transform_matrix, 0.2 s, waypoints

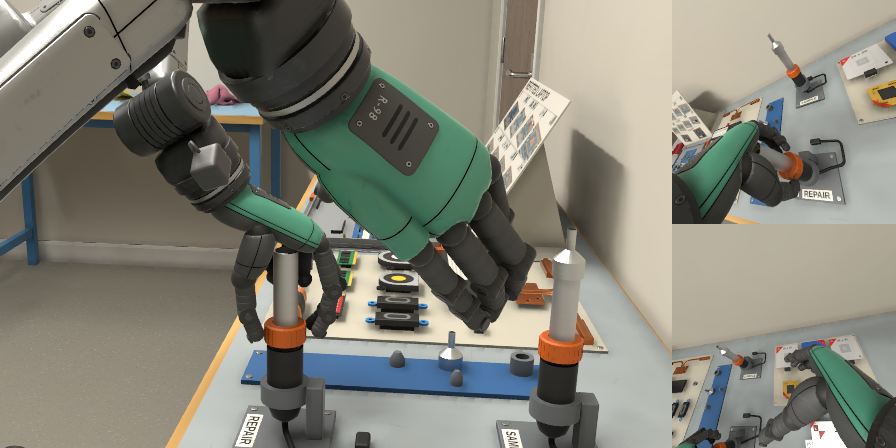R 536 -228 271, 4 75 -66, 88 -34 -33, 96, tips 15 -12 123, 21 106 124, 4 106 125, -13 107 122, -28 104 102. L 450 3 114, 0 0 -100, -94 -34 0, 43, tips 15 -17 125, 23 -76 126, 6 -76 126, -10 -40 66, -21 -39 59. Camera 478 -702 402, 2 96 -26, 100 -2 2
right matrix: 0.471 0.881 0.038 0.536 0.573 -0.338 0.747 -0.228 0.671 -0.330 -0.664 0.271; gripper: 0.096; thumb: 0.015 -0.012 0.123; index: 0.021 0.106 0.124; middle: 0.004 0.106 0.125; ring: -0.013 0.107 0.122; little: -0.028 0.104 0.102
left matrix: 0.337 -0.941 0.000 0.450 -0.941 -0.337 0.002 0.003 -0.002 -0.001 -1.000 0.114; gripper: 0.043; thumb: 0.015 -0.017 0.125; index: 0.023 -0.076 0.126; middle: 0.006 -0.076 0.126; ring: -0.010 -0.040 0.066; little: -0.021 -0.039 0.059

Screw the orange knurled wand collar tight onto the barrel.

right matrix: 0.471 0.881 0.037 0.537 0.573 -0.338 0.747 -0.227 0.671 -0.331 -0.664 0.271
left matrix: 0.762 -0.647 -0.010 0.448 -0.647 -0.763 0.002 0.001 -0.009 0.005 -1.000 0.115; thumb: 0.016 -0.017 0.125; little: -0.022 -0.039 0.059
